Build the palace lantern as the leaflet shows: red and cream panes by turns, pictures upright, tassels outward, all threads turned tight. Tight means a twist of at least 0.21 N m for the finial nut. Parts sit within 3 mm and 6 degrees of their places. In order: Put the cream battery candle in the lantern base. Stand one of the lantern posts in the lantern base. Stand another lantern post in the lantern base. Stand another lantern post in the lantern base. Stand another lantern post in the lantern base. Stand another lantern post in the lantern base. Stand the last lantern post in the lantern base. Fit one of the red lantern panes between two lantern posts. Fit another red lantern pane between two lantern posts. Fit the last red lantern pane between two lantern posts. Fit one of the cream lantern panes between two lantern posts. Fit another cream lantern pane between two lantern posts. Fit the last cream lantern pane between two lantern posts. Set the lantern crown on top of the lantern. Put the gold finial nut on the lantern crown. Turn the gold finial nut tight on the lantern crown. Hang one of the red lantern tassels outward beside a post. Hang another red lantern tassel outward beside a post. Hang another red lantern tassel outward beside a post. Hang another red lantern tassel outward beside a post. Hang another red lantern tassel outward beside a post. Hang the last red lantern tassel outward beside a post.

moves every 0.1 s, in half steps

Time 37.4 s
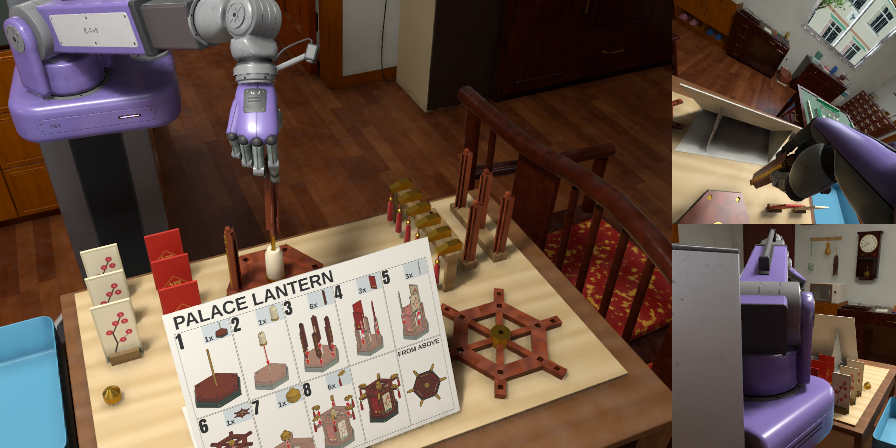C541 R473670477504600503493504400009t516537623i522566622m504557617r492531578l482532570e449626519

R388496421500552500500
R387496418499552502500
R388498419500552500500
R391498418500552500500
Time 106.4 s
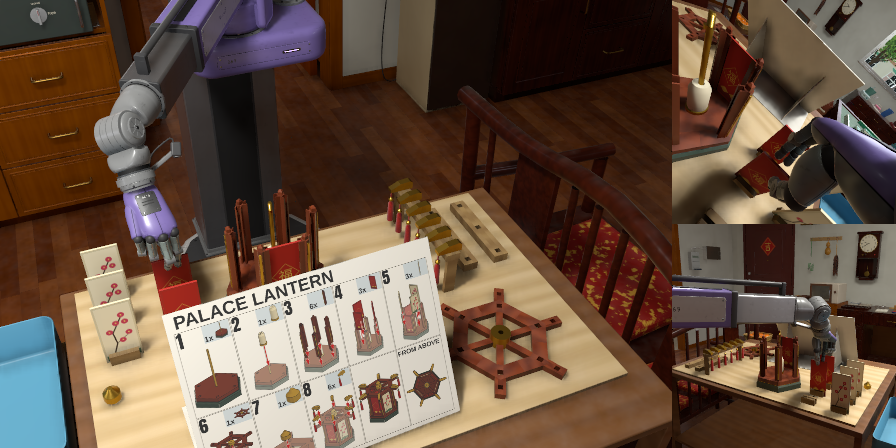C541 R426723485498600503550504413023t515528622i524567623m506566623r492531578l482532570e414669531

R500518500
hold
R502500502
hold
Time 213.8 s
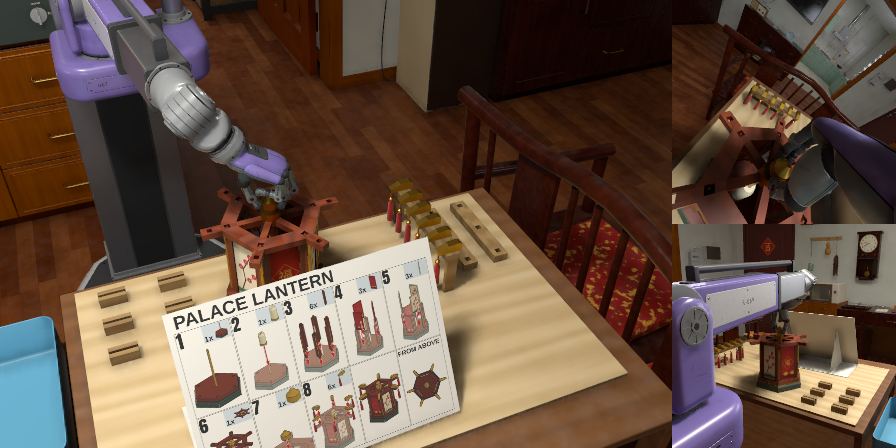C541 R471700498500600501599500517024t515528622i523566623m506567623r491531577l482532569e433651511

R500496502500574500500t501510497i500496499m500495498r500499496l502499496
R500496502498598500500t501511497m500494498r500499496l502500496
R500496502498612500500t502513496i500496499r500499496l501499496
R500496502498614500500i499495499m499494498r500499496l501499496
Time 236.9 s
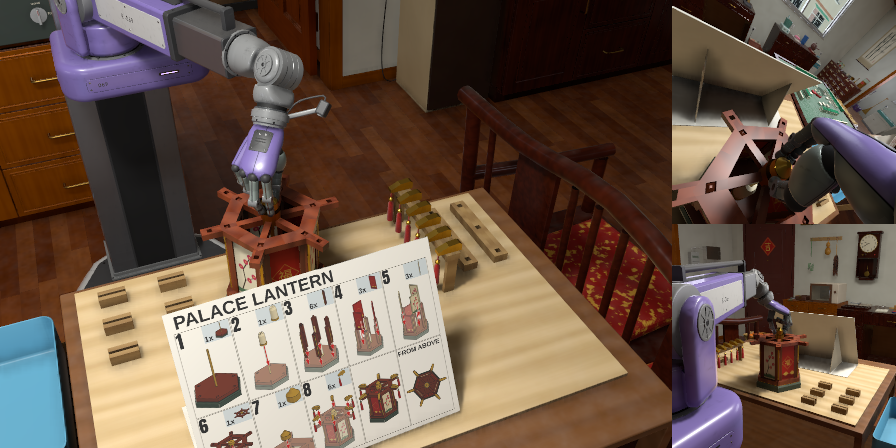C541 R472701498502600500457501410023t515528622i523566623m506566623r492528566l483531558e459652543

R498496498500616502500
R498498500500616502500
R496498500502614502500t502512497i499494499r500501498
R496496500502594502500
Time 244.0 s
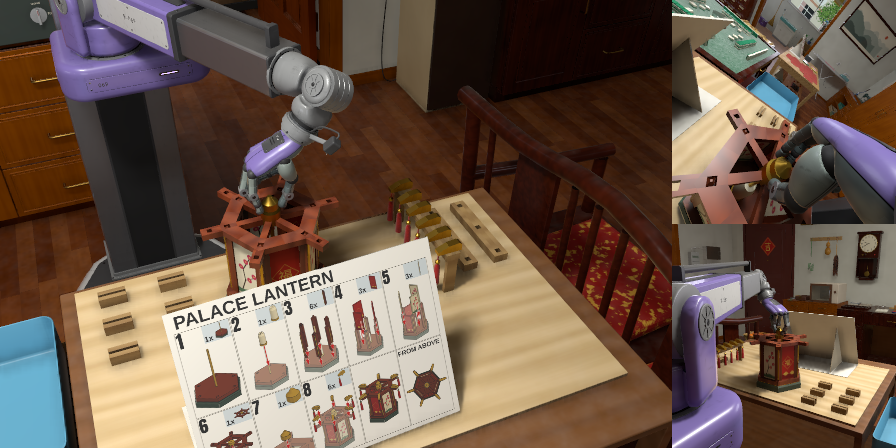C541 R472701497500600500405500469027t514526622i523568622m506568623r493527565l484531557e479652526

R498498502500406498500t500497500i500503500m500504500
R498496502500392500500
R498496502498390500500r499500503l499500502
R498498502498390498500i500501501r499502506l499500508
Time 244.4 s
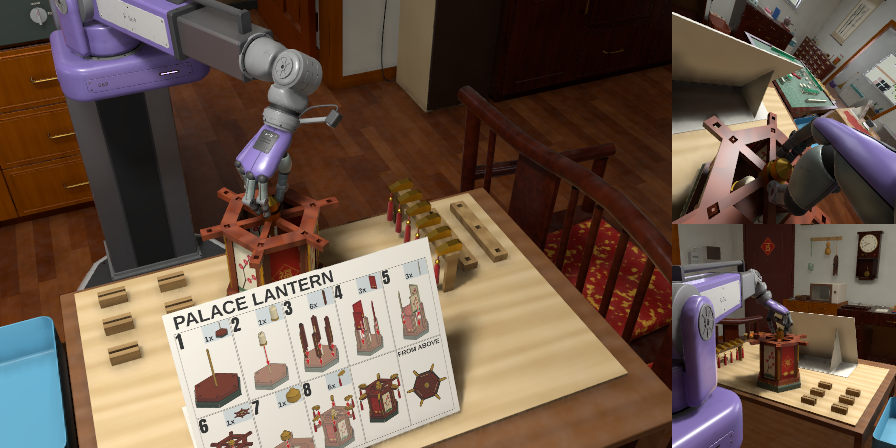C541 R472701497500600501452500412033t514523622i523570622m506572623r492528567l483531557e466652540

R496498502498390498500m501500500r499502507l499500507
R498496502498390498500i500501500r500501505l500501510
R498496502498388498500r500501503l500501506
R496498502500390498500r500501503l500501505
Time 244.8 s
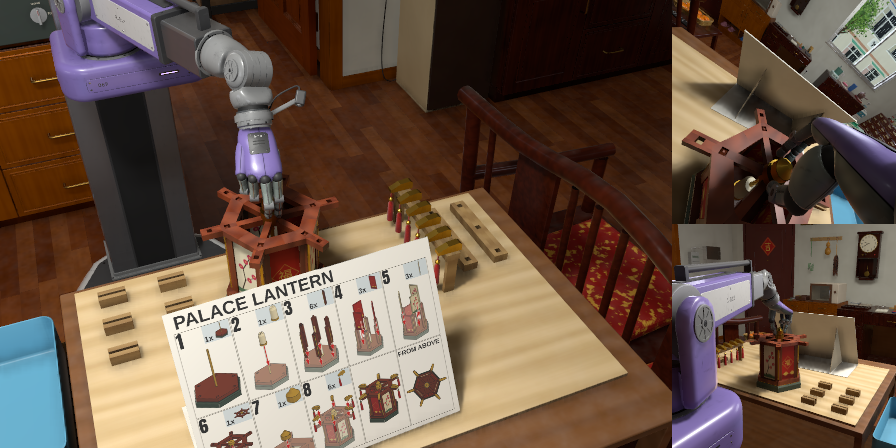C541 R472701498499600501519501402033t514523622i523571623m506572623r492530574l482531566e447652543

R496498502500388496500r499501503l500502504
R496498502500390496500r499501503l500501502
R496496500500394496500l500501502
R496496500500412496500
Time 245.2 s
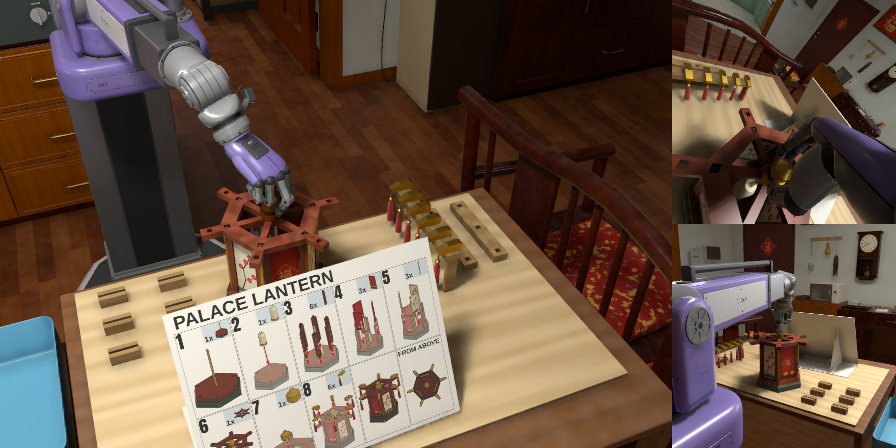C541 R472701498499600500582501443034t514523622i523572623m507572623r491531578l482532569e434652532

R496496500502436496500
R498498500502464498500
R498498500
hold
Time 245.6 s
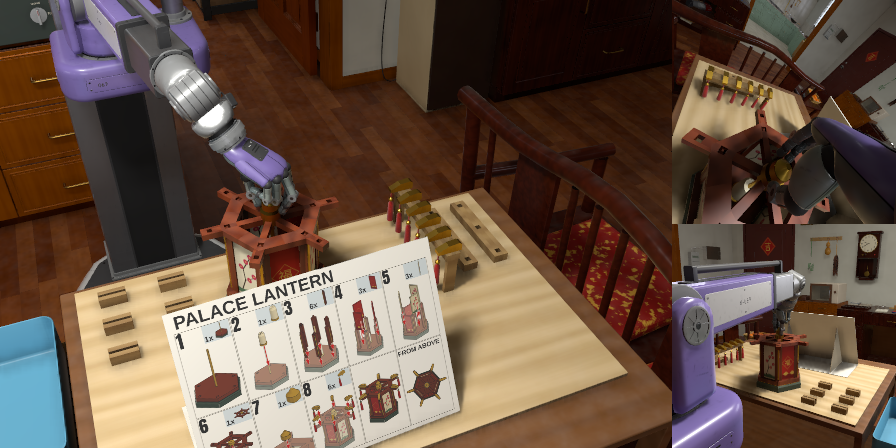C541 R472701498500600500596500470034t514523622i523572623m506572623r491531578l482532570e432652524

hold
R498498502500502500500t501502500m500497500
R498498502500504500500t501505500i500497500m500494500
hold
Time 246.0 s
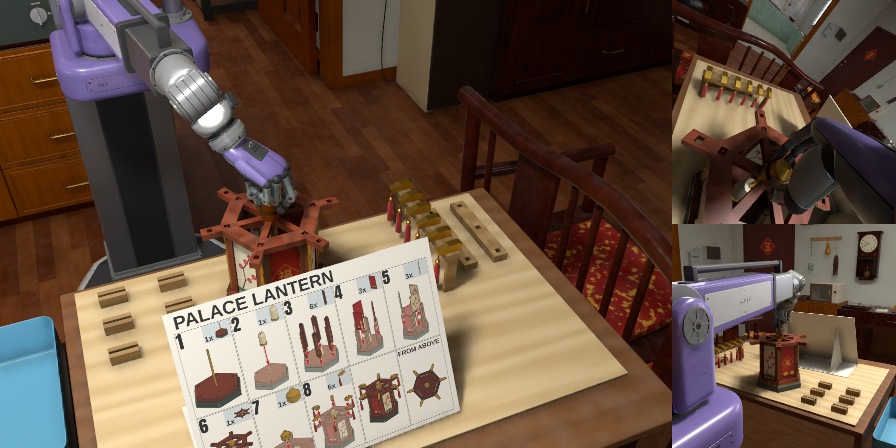C541 R472701498500600500595500469031t515525622i523571623m506569623r491531578l482532570e432652525

Rt500505500i500497500m500494500
Rt500499500i500497501
Ri500497500m500499499
Ri500496500
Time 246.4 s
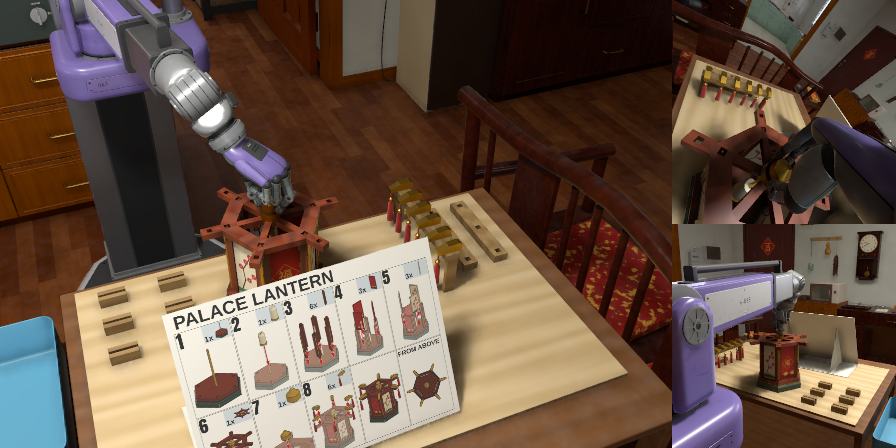C541 R472701498500600500595500469027t515524622i523566623m507566623r491531578l482532570e432652525

R496498500500502500500i500493499
R496498500500510500500
R498498502500520500500t500502500i500498500
R498498502500536498500t501515496i499494499m499493498r500499498l501500499
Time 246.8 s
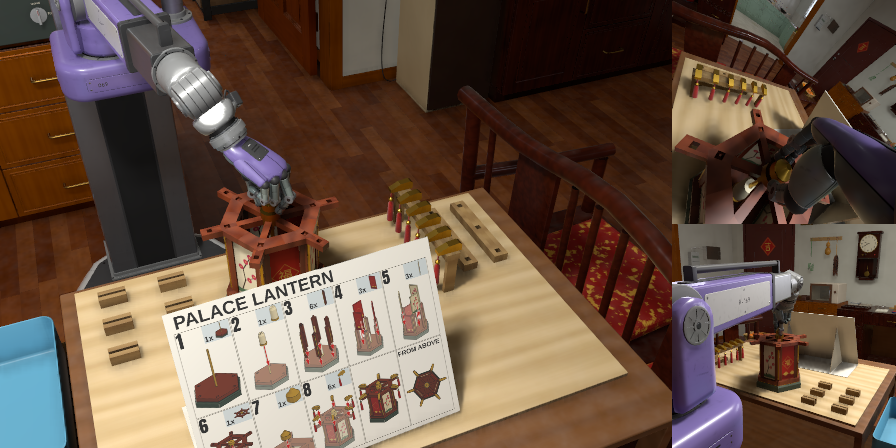C541 R472701498500600501591500459025t515525622i524563623m507567623r491531578l482532570e432652526

R496498502500548500500t503529489i498487496m499486494r501499496l501499496
R498498500500554500500t505537483i497481494m499481492l502499496
R498496500498556500500t504527489i498485495m500485494r500499496l502500496
R498496500498556500500t504524491i498488496m500487495r500499496l502500496
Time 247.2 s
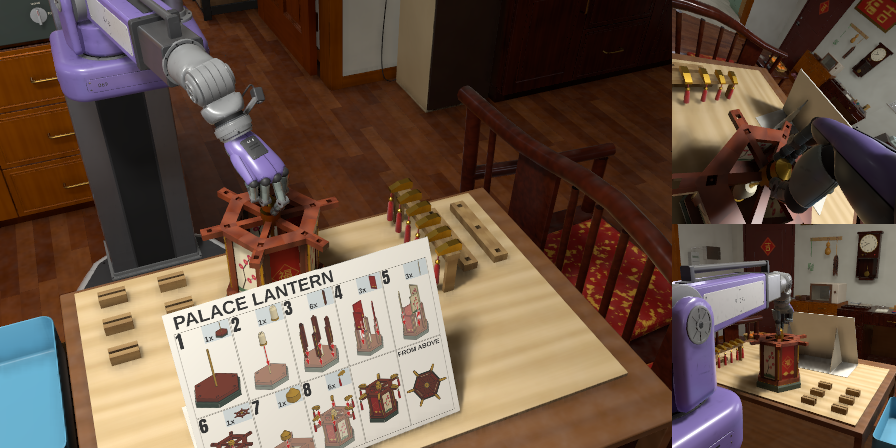C541 R472701498500600501573500431021t514528622i524562623m506565622r492530574l483531566e435652535

R498496500498554500500t505528489i497486496m499486494r500499496
R498496500500544500500t505526489i497487496r500499496l501499496
R498496500500534500500t505528488i497486496r500499496l500499496
R498496500500530500500t505524490i497487496m499487494r500499496
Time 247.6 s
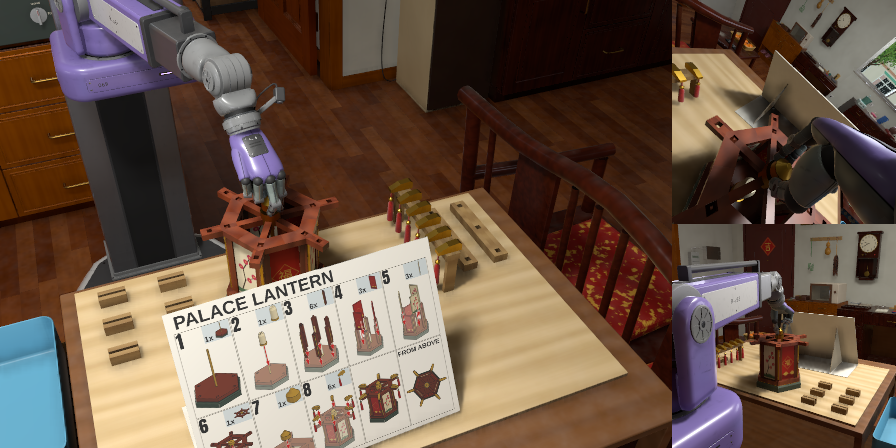C541 R472701498500600500545500411021t514528622i524562623m506565623r492529570l484530560e440652540

R498496502500528500500r500499496l500500497
R496496500500528500500r500499496
R496496500500528500500t505526490i498486496r500500496l500501498
R496496500498528500500t506529487i498484495m500485493
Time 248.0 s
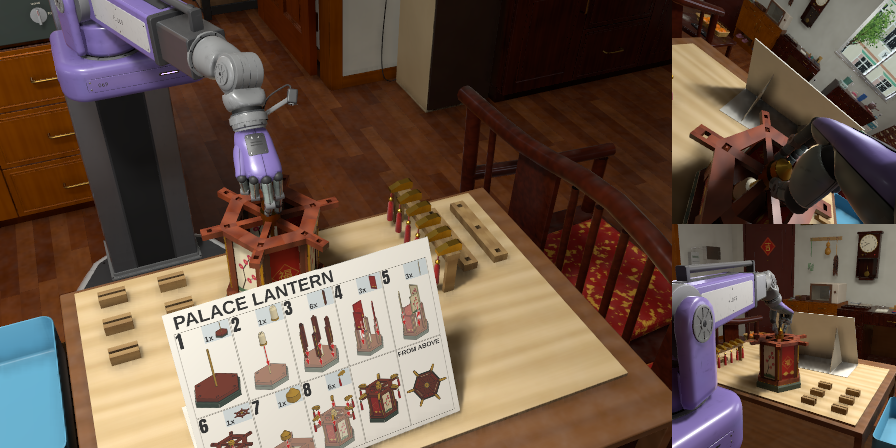C541 R472701498501600500526500404021t514528622i524562623m505565622r492528566l483531557e444652542

R496496502500528500500t507533485i497483494m500483493
R498496502500528500500t507534484i496482494m500482492r500501497
R498496500500528502500
R496496500500528502500
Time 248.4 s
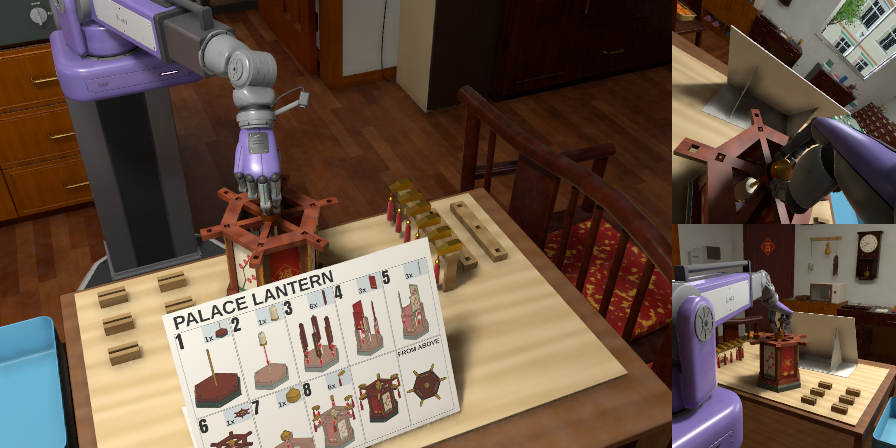C541 R472701497501600500509500400021t512528621i523562623m506565622r492529564l483531556e449652544

R496496502500528500500
R496496502500528500500
R496496502500530500500
R496496502500530500500t510534484
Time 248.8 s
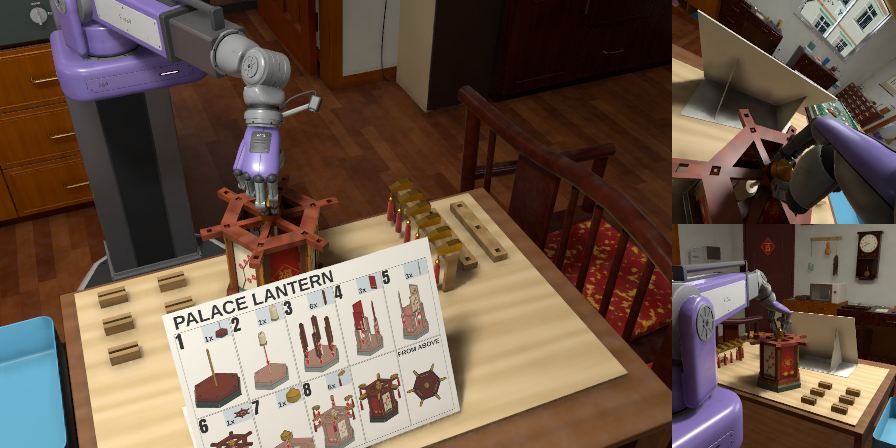C541 R472701497501600500487500401021t511528621i523562623m506566623r492529564l483531556e454652544

R494496502500528500500
R494496502500522500500
R494496502500514500500t512534483m499481491
R494496502500510500500
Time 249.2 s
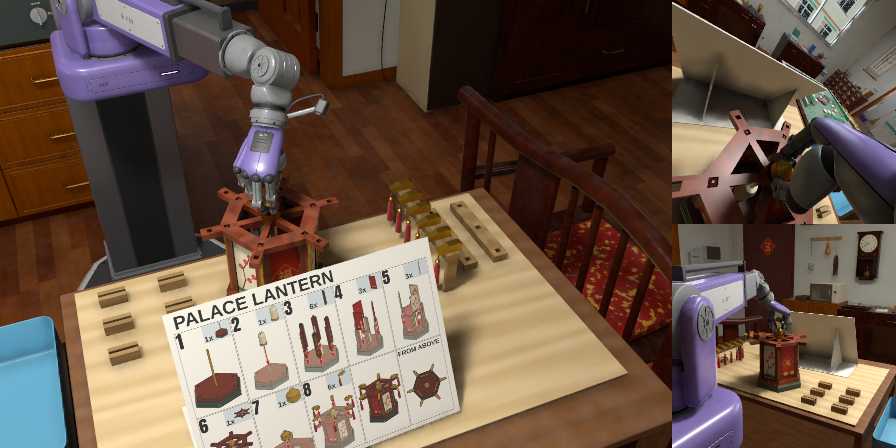C541 R472701497501600499474500403021t511528621i523562623m506566623r492529564l483531556e457652544

R494496502502510500500
R498498502500498500500
R496498502t507532485m499480491
hold
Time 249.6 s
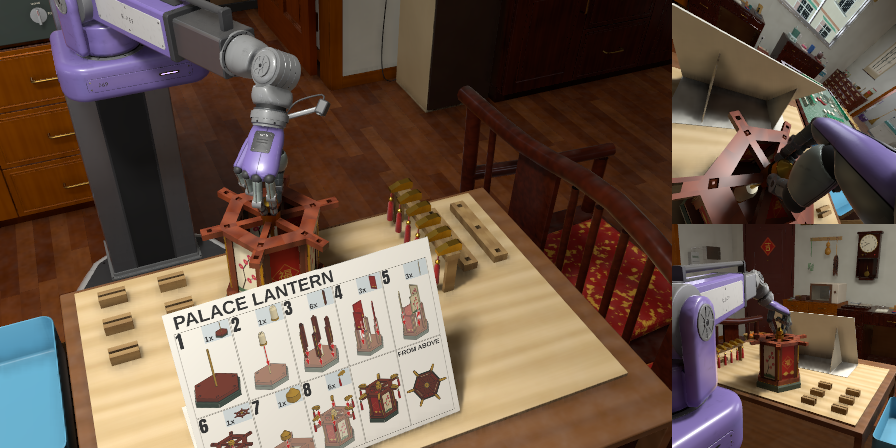C541 R472701497501600499475499403019t519530621i523561622m506566623r492529564l483531556e457652544

Rt503531486
hold
Rt502531486
R492496503502504500500
R492496503502508502500
R492496503502508502500t501531486
R492496503502508500500
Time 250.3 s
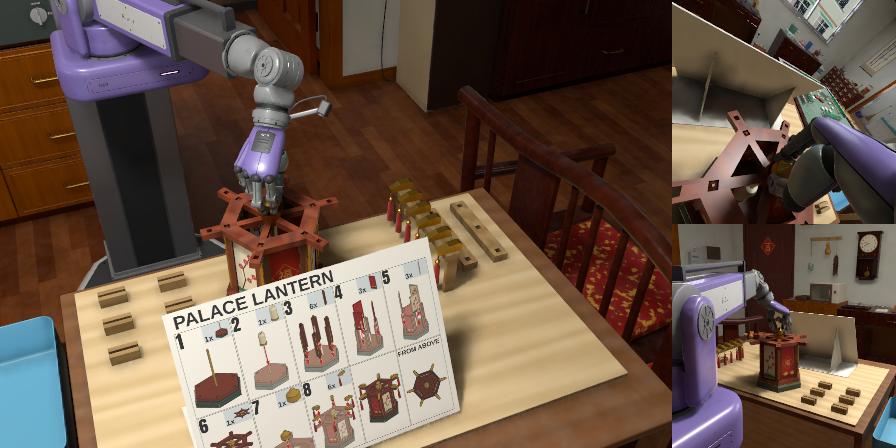C541 R472701497500600500472500404019t518530621i523561622m506566623r492529564l483531556e459652543

hold
Rt501531485i498483494
hold
hold
R492496503500502500500
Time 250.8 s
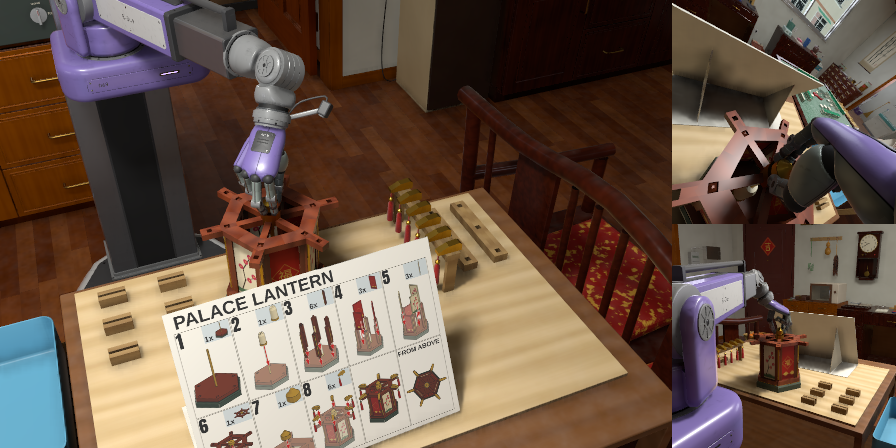C541 R472701497500600500469500405019t518530621i524560622m506566623r492529564l483531556e459652543

R492496503500506500500
R494496504500508500500t500531485m499480490
R494498504500506502500
hold
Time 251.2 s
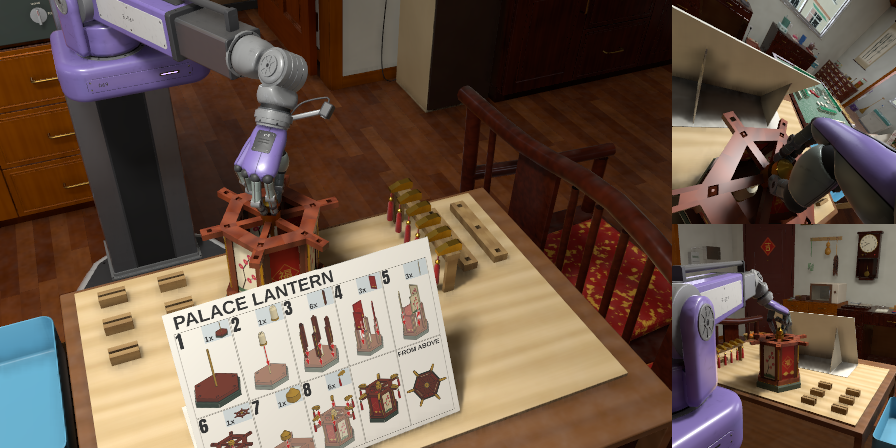C541 R472701497500600500465500406019t517530621i524560622m507566623r492529564l483531556e460652543

R492496503
hold
hold
R494496504500504500500
R494496502500508500500
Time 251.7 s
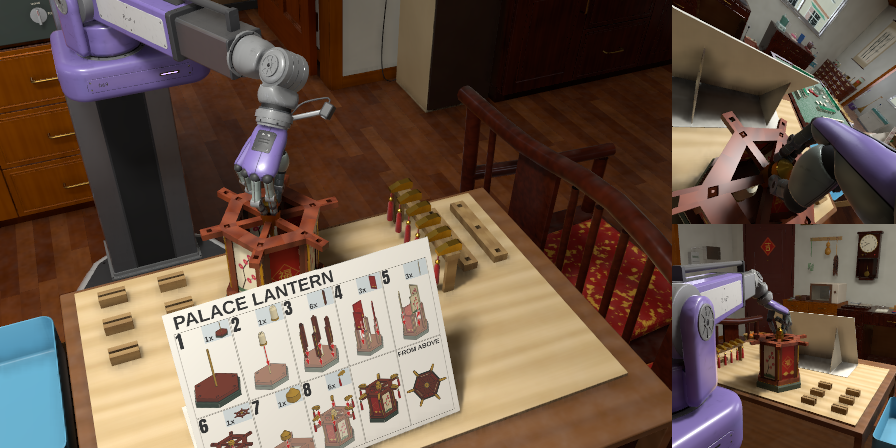C541 R472701497500600500463500407019t516530621i524560622m508566623r492529564l483531556e461652543

R494498502502510500500
R492496503502510500500t501531486i497486495m498479490
R492496503
hold
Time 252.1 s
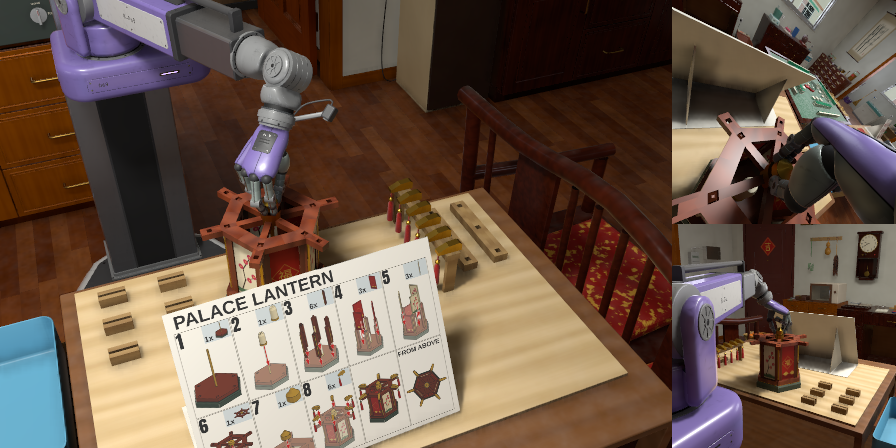C541 R472701497500600500459500409019t515529621i525560622m510566623r492529564l483531556e462652542

hold
R498498502
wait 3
R498498502500500500500t503532485
hold
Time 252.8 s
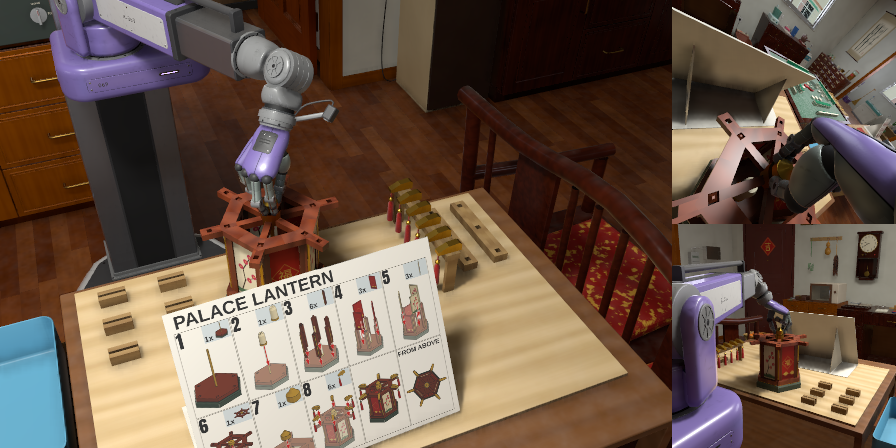C541 R473701497500600500458500409019t515529621i525559622m510566623r492529564l483531556e463652541

hold
Rt504532485m495478489
Rt503523491i497491497m496484493r500500499
R494496504500498500500t501507498i499498499m500495498r500500499
R488496505500496500500t501499500i501501500m505500500r499500500
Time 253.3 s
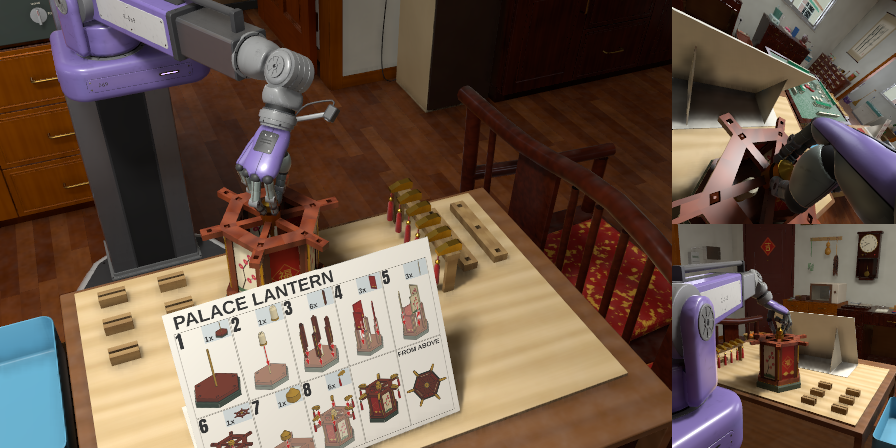C541 R473701497500600500459500409019t514529621i524560622m506567623r492529564l483531556e463652542

R488496505500496498500m502501500r499500500
R490496503500494498500t499499500i500500499m501500500r500500499
R492498503500492500500t499499500i499500500m501501500r500500499
R492498503500490500500t499497500i499502500m501503500r500500501l500500501
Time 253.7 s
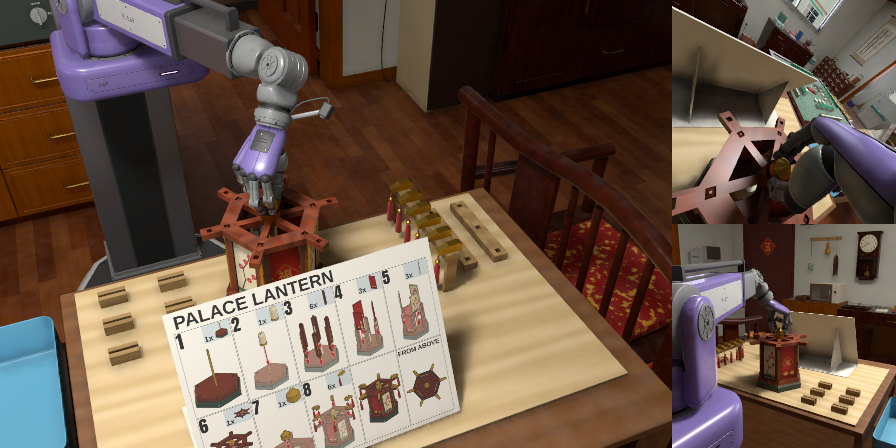C541 R472701497500600500463500407025t515526622i526564622m509569623r492529564l483531556e460652542

R494498504500492500500t499494500i499507501m500506500r500500503l500500504
R496498504500492500500i499508501m498504500r500501506l500500506
Rt500498500i498509500m497502500l500500509
Ri498504500m497499500r500500506l500499508
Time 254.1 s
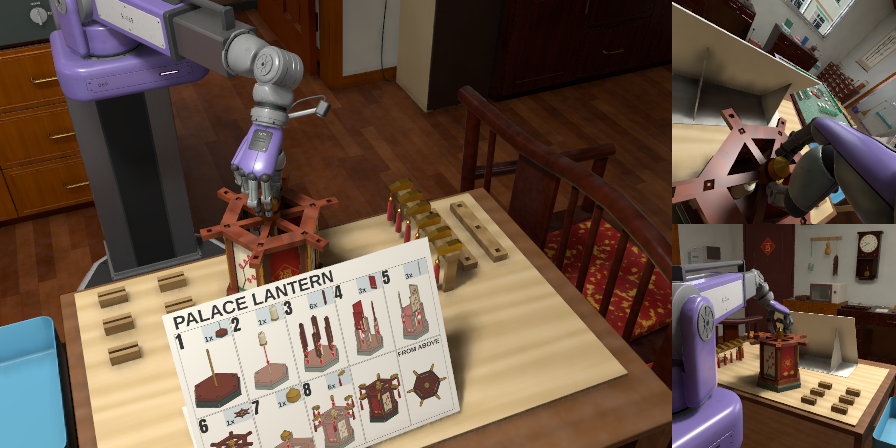C541 R471701498500600500468500405036t514521622i525571623m509573623r492529569l483531560e459652543

Rt501502500i499500500r499500506l500501507
R496498500l500501506
Rt500501500r499501503l500502504
Rr500501502
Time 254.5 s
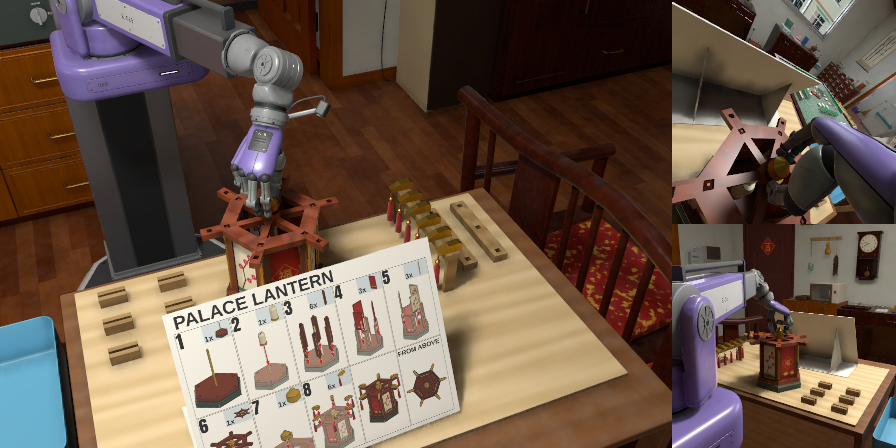C541 R471701498500600500468500405034t515523622i524572623m506572623r491530577l482532569e459652543

Rr500501501l500501502
R496498500r500501501
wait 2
Ri500497500m500499500
R498498502500502500500t500503500i500494500m500496500
R498498502500504500500t500504500i500493500m500495500
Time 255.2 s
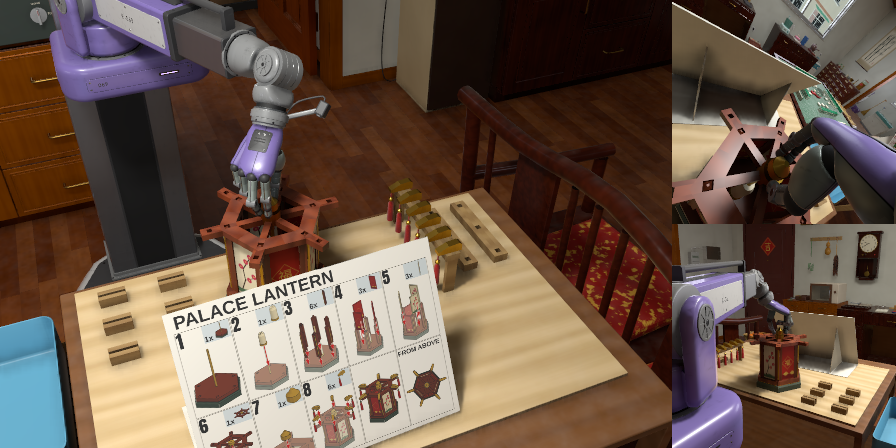C541 R471701498500600500467500406032t515523622i524570623m506571623r491532578l481532570e459652543

Rt500504500i500493499m500495500
R496498500t500504500i500497500m500494500
Rt500499500m500495500
Rm500494500
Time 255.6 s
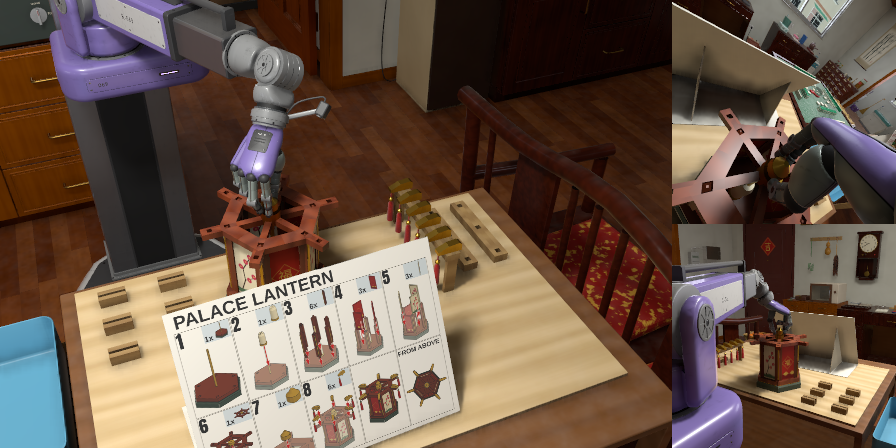C541 R471701498500600500466500406026t515525622i524566623m506564624r491532578l481532570e459652543

Rt500507498i499494499m500497498r500500499
R498498502500502498500t502521493i498487497m499490495r500499496l501499497
R498498502500506498500t504534486i497481495m499484492l502499496
R498498502500508500500t505536483i497479493m499482491r500499496
R498498502500510500500t506535484i497478493r500499496l502500496
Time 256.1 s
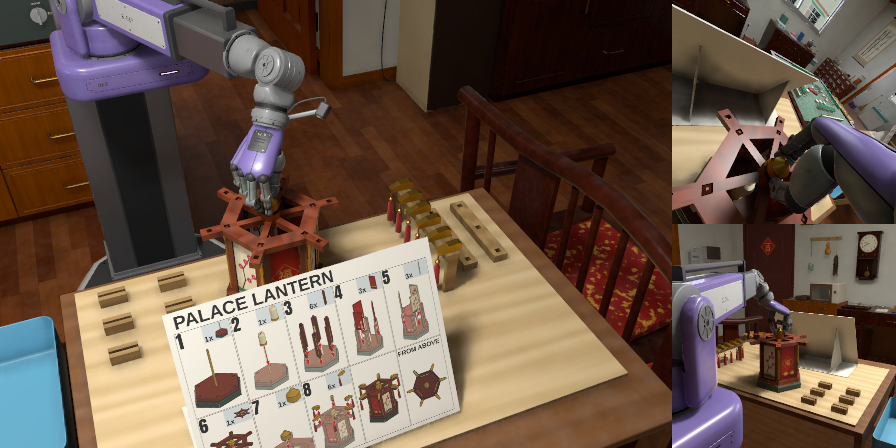C541 R471701498500600500464500407020t514528621i524565623m506562622r491531576l482531567e460652543

R498498502500512500500i496478493r500499496l502500496
R498496500500512500500t506527489i496482495m500487495r500499496
R498498500500512500500t506526489i496483495m500488495r500499496l501499496
R498498502500512500500t507528488i496482495m500487495r500499496l500499496
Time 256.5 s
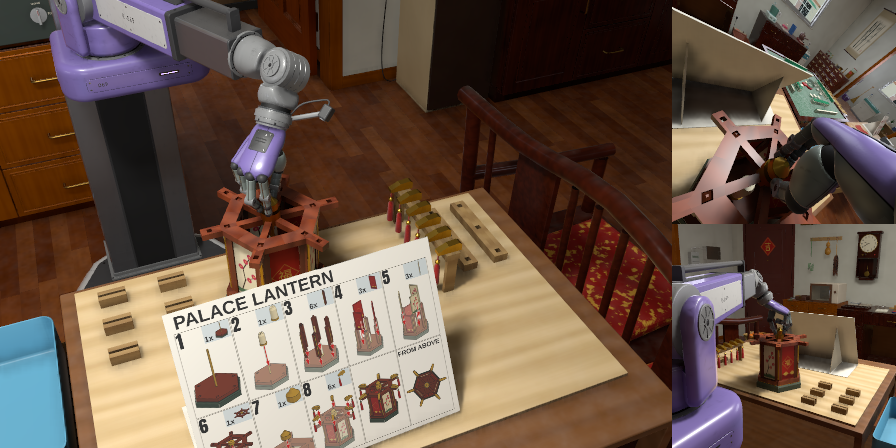C541 R471701498500600500455500410020t512528621i525564623m506562622r492530572l484531562e462652542

R498498502500510500500t508532486i496480494m500485493r500499496
R498498502500510500500t509535483i495478493m499483492r500499496l500500497
R498498502500512500500t510534483r500500496
R498498502500510500500r500500496
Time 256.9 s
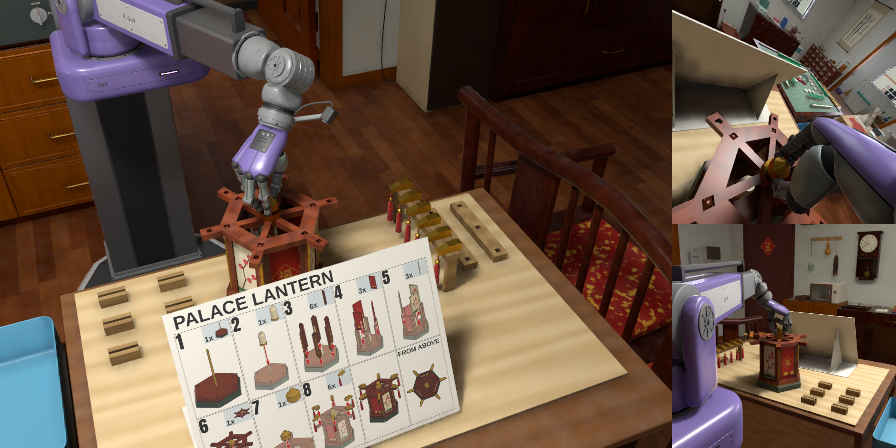C541 R471701498500600500449500414019t510529621i524565623m504562623r492528567l483530558e464652541

R496498502t512534484l500501499
R494498502500504500500
R498498502500500500500i497477493r500500497
R498498502t513534483m502483492
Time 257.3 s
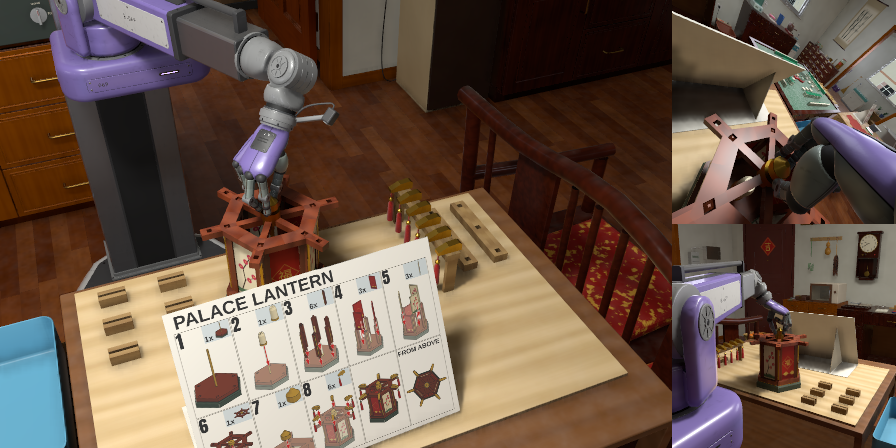C541 R471701498500600500448500415019t510529621i523565623m503562622r492529565l483531556e464652541

hold
hold
hold
R500498500500502500500t513535483
R500498500500506498500
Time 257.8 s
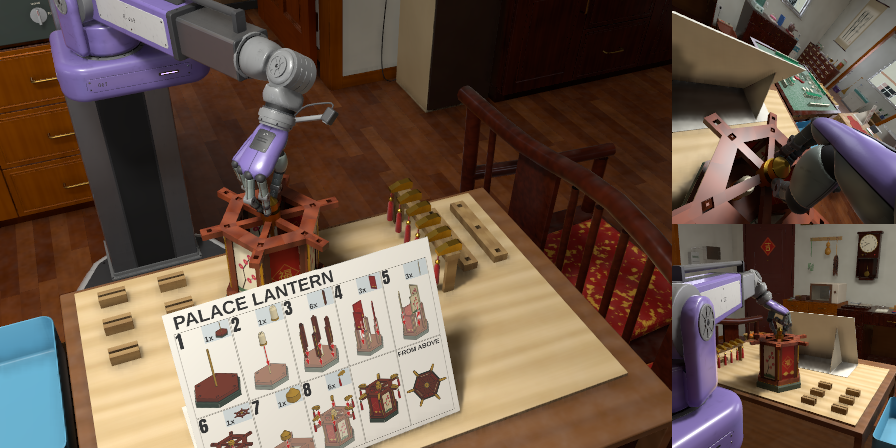C541 R471701498500600500448500415019t511529621i525564623m507562623r492528564l483531556e464652541

R500498500500506498500
R500498500500506500500t514535482i496477492
R500498500500504500500
hold
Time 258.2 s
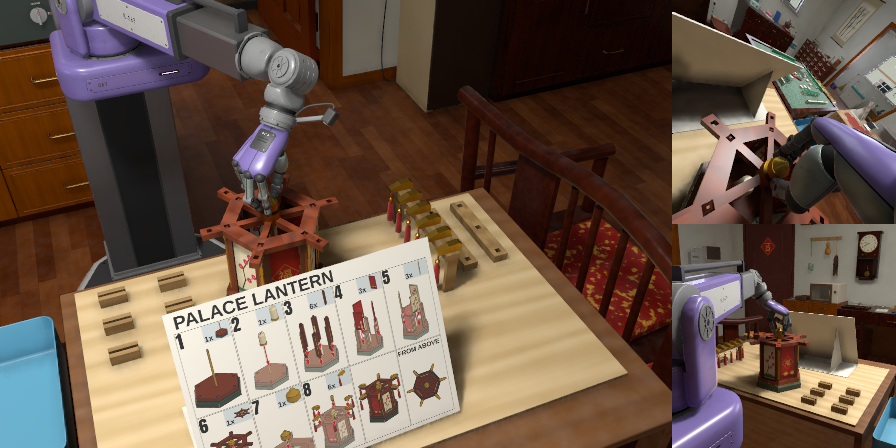C541 R471701498500600500445500417019t513528621i527563623m507563623r492528564l483531556e465652541

R500498500
hold
R500498500500502500500t512538479i492475491m498481490
R500498500500504500500t512540478i492474491m498480490
R500498500500508498500i491474490
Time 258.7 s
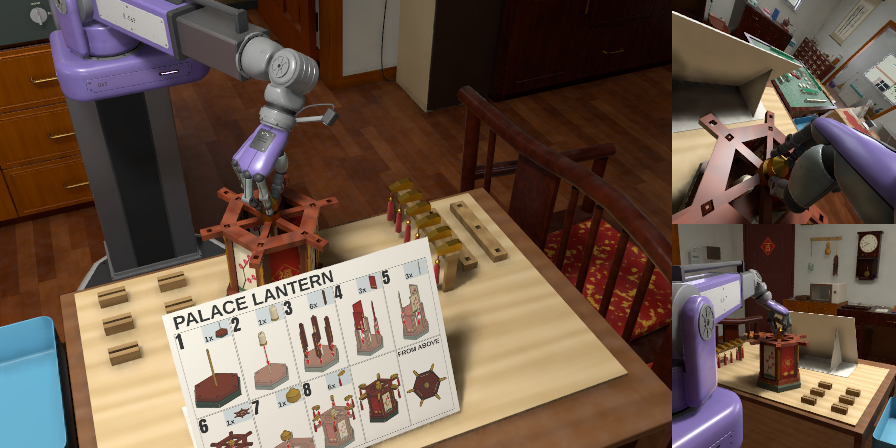C541 R470701498500600500444500417018t516529621i531562623m506561622r492528564l483531556e465652541

R500498498500510498500i489473490m499482491
R500498498500510500500
R500498500500510500500
R498498502500510500500i495472490m503484492
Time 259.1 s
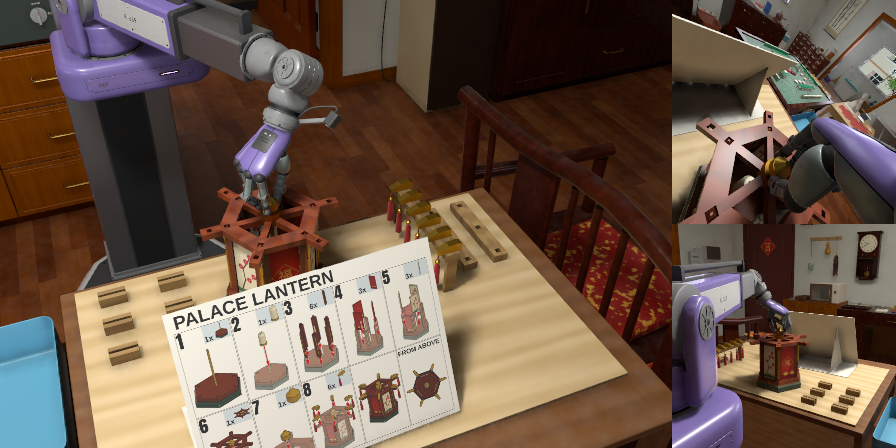C541 R471701498500600500439500421018t516529621i524564623m501560622r492528564l483531556e467652540

R496496502500510500500
R496498502500510500500
R498498500
hold
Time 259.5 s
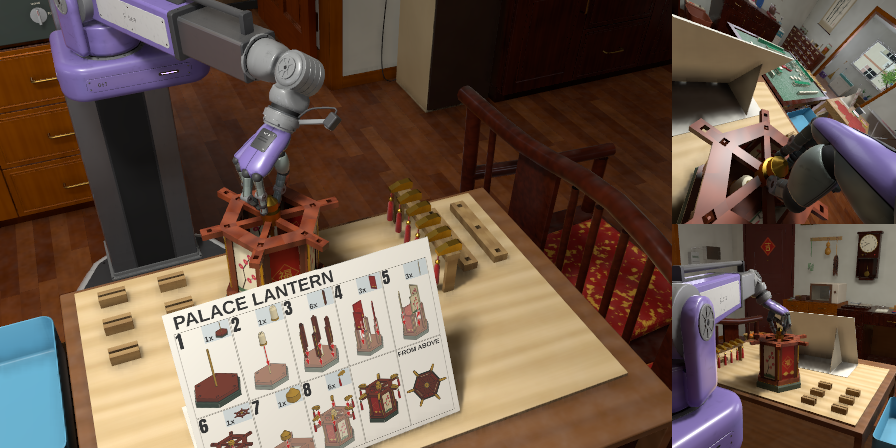C541 R470701498500600500435500424020t518528622i523565623m506561622r492528564l483531556e468652539

R502498498t507540477i497472490m499484492
hold
R502498498500502500500
R500498498500504500500t507540478i502473491
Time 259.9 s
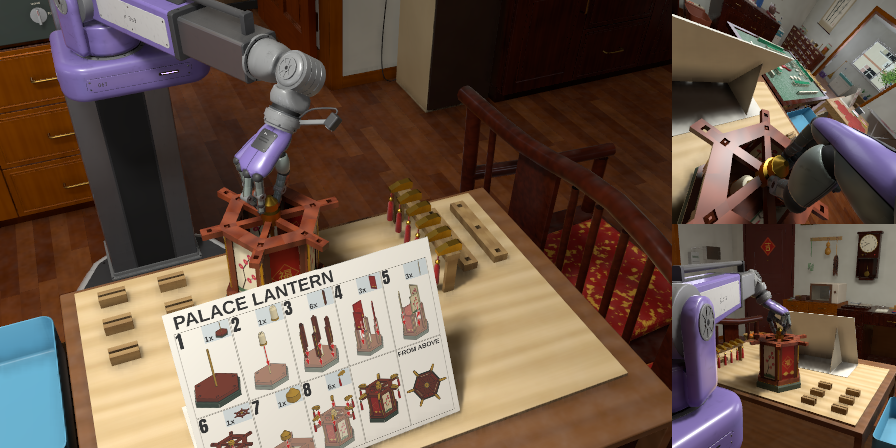C541 R471701498500600500434500425020t517528622i517566623m505561622r492528564l483531556e468652539

R500498500500506498500
R500498500500506498500
hold
Rt505539478m500486493
hold
R498498500
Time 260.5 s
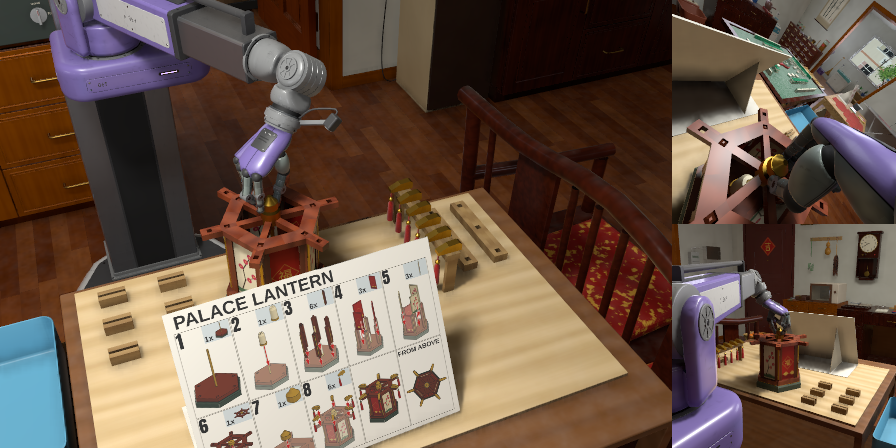C541 R471701498500600500432500426018t517529621i515566623m504559622r492528564l483531556e468652538

Rt505538479i504472491
hold
Rt502538479i501470490m501490495
hold
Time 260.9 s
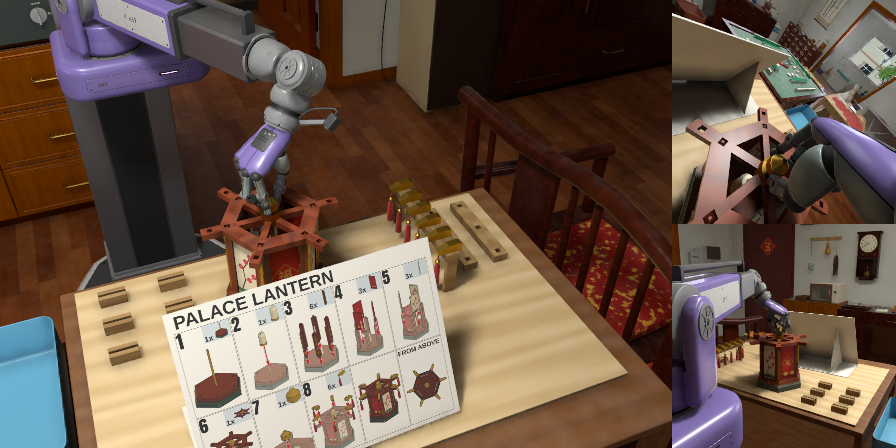C541 R470701499500600500432500427016t517530621i532563623m504558621r492528564l483531556e468652539

Rt503538479i488475491m501489495
hold
Ri493471490
R498498500
hold
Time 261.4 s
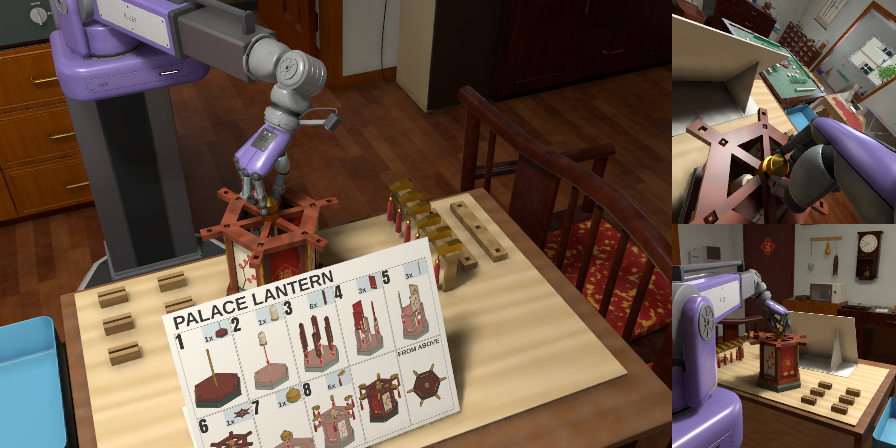C541 R470701499500600500432500427018t516530621i524567623m505559622r492528564l483531556e468652539

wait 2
R500498496500498500500t502529487i497477493m500492496
R502496494t501511497i499492499m500497499r500500499
R502496494500494500500t500499500i500501500m500501500r500499500
R502498496500490498500r499500500
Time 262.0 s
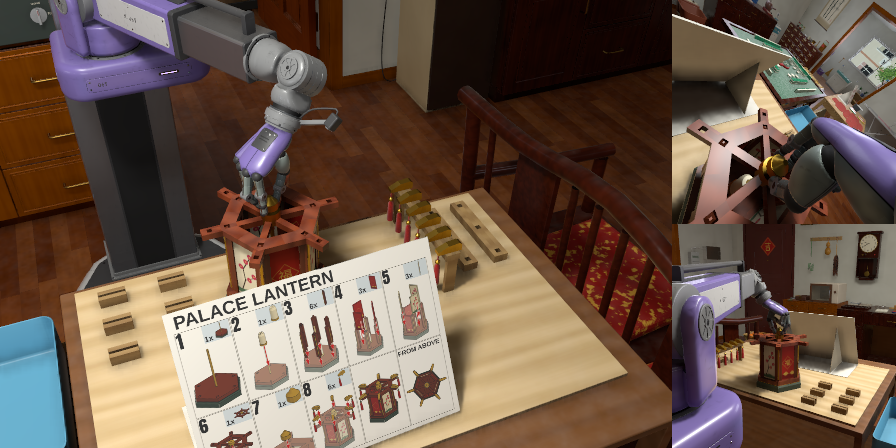C541 R471701498500600500433500426020t516528622i525567623m504559622r492528564l483531556e468652539

R502498496498478498500t500500499i499501500m501501500r500501500
R502498496498464500500i500501500r500501500
R502498496500456500500t500498500i500503500m501502500
R502498496500458500500t500496499i500506499m501506499r500500503l500500502
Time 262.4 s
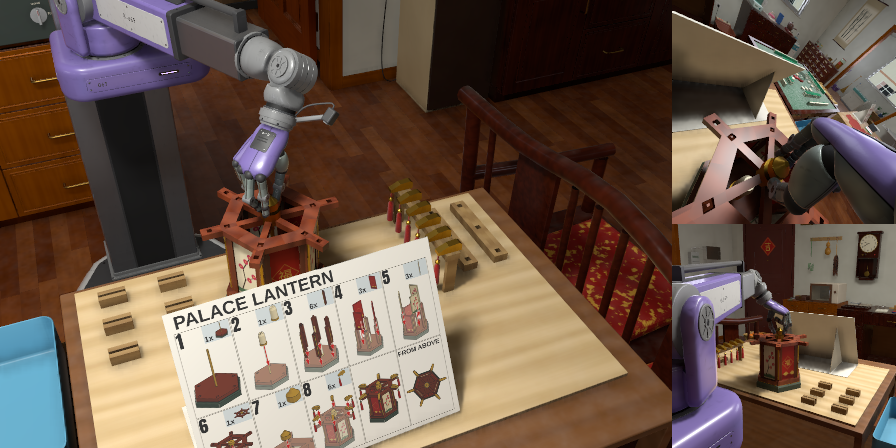C541 R471701498500600500450500413025t516526621i524569624m505564623r492529565l483531557e464652541

R500498498500472498500t500494500i500506499m501510499r500501507l500500508
Rt500496500i500502499m501510499r500501506l500499508
R498498502t500499501m501506501l500500506
Rm500501501r499501503l500500505
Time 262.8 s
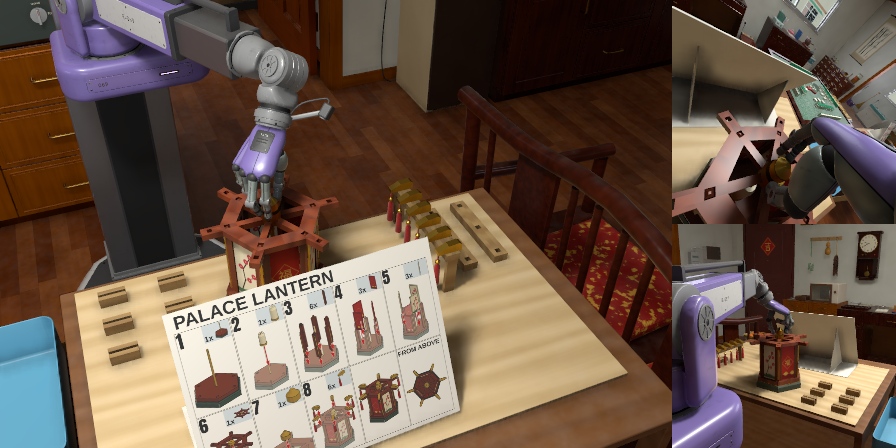C541 R472701497500600500461500408037t515521621i524573623m506574622r492530572l482531564e461652542

Rt500502501m500498501r499501503l500500504
Ri500499500r499501503l500500504
Rt500503500i500498500m500498500r500501504l500502505
R496498500500502500500t500505500i500496500m500495500
